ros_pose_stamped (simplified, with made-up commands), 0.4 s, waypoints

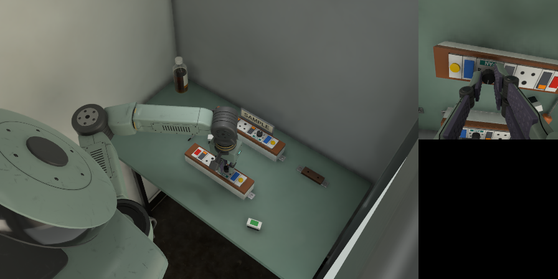R 640 38 81, 10 2 -99, -20 98 0, 18. Base. Camera 94 -374 1130, 45 40 -80, 65 -76 -1
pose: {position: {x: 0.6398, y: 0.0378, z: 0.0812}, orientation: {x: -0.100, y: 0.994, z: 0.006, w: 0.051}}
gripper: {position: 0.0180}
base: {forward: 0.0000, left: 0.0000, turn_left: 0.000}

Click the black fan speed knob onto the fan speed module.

pose: {position: {x: 0.6403, y: 0.0386, z: 0.0653}, orientation: {x: -0.100, y: 0.994, z: 0.006, w: 0.051}}
gripper: {position: 0.0088}
base: {forward: 0.0000, left: 0.0001, turn_left: 0.000}
